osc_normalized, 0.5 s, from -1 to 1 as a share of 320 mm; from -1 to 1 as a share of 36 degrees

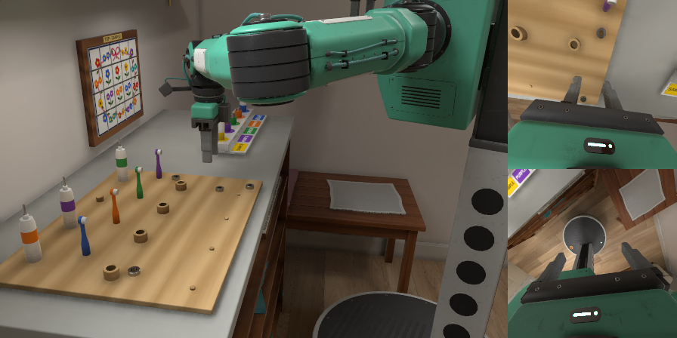R 302 -157 337, 0 0 -100, 0 -100 0, 110. L 422 409 84, 0 -1 -100, 38 -93 1, 42. Base. Camera -154 1152 426, 49 -79 -38, -85 -53 2

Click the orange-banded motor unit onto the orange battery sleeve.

[0.000, 0.000, 0.000, 0.000, 0.000, 0.000, -1.00, -0.018, 0.436, 0.019, 0.000, 0.000, 0.000, 0.24, 0.000, 0.000, 0.000]
